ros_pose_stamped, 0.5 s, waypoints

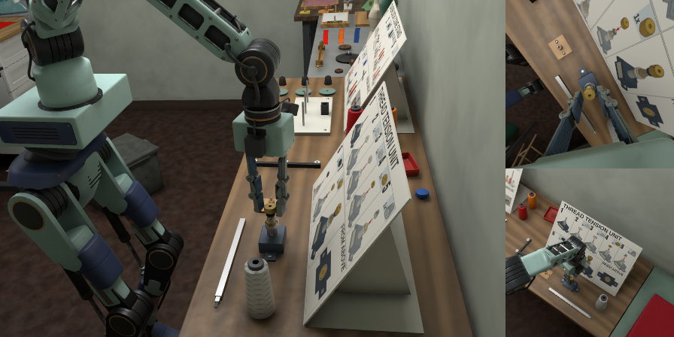R 543 -202 106, 0 0 -100, 98 -20 0, 34. Base. Camera 723 -957 654, -23 83 -52, 97 21 -8
pose: {position: {x: 0.5428, y: -0.2022, z: 0.1062}, orientation: {x: 0.774, y: 0.633, z: -0.001, w: 0.001}}
gripper: {position: 0.0338}
base: {forward: 0.0000, left: 0.0000, turn_left: 0.000}

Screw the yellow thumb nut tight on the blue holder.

pose: {position: {x: 0.5426, y: -0.2017, z: 0.1055}, orientation: {x: 0.343, y: 0.939, z: -0.001, w: -0.002}}
base: {forward: 0.0006, left: 0.0003, turn_left: 0.000}
